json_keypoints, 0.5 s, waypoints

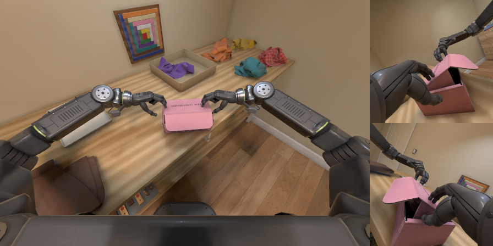R 502 -101 900, -8 59 -81, 36 77 53, 38, tips 13 17 104, 20 68 105, 6 68 105, -8 34 52, -17 33 47. L 495 108 900, -4 -59 -80, -41 74 -53, 45, tips 12 -11 104, 20 -68 105, 6 -68 105, -8 -34 55, -18 -33 50. Base. Head 0 52. Camera 128 0 1280, 61 0 -79, 0 -100 0
{"right": {"points": [511.6, -171.5, 996.8, 491.5, -123.4, 884.8, 512.5, -78.6, 915.5], "thumb": [12.7, 17.1, 104.2], "index": [20.1, 68.1, 105.4], "middle": [5.7, 67.8, 104.6], "ring": [-8.4, 33.7, 52.3], "little": [-17.4, 32.7, 47.4]}, "left": {"points": [499.3, 179.4, 996.5, 481.3, 132.2, 883.0, 507.8, 84.1, 917.2], "thumb": [12.4, -10.6, 104.4], "index": [20.3, -67.9, 105.5], "middle": [5.6, -67.8, 105.4], "ring": [-8.0, -33.8, 55.1], "little": [-17.8, -32.7, 49.9]}, "base": [0.0, 0.0, 0.000], "head": [0.001, 0.909]}

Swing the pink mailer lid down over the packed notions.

{"right": {"points": [521.5, -173.6, 1007.8, 500.7, -132.6, 892.8, 520.7, -83.2, 923.2], "thumb": [12.2, 13.8, 103.9], "index": [19.1, 68.4, 105.4], "middle": [5.7, 67.1, 104.9], "ring": [-8.3, 34.5, 53.5], "little": [-17.5, 32.9, 47.6]}, "left": {"points": [491.9, 175.2, 1004.3, 476.4, 131.5, 889.0, 504.3, 83.4, 921.5], "thumb": [12.1, -11.1, 104.2], "middle": [4.7, -67.8, 105.4], "ring": [-8.0, -33.8, 55.2], "little": [-17.6, -32.7, 50.0]}, "base": [0.1, -0.2, 0.000]}
